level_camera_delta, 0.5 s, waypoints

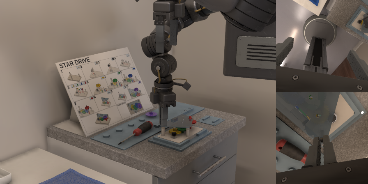R 89 524 1378, 0 100 0, 34 0 -94, 7. L 80 199 1131, 0 100 0, 37 0 93, 110. Camera 593, 0 29 96, 100 0 0

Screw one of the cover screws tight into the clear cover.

R500500499500559500515 L500500500
